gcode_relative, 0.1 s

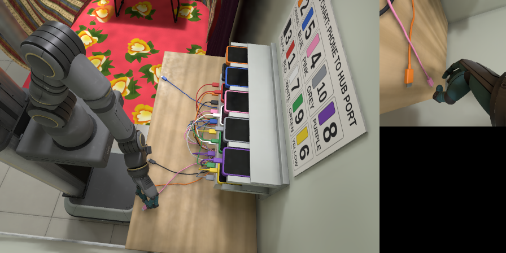R 332 -201 35, -25 -44 -86, 78 -62 8, 11, tips 14 23 90, 14 56 91, 6 37 63. Base. Camera 459 -325 832, -1 46 -89, 99 10 4

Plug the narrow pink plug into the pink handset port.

G91 G1 X0.5 Y-4.4 Z-6.2 A0.0 B-0.1 C-0.5 S10.8
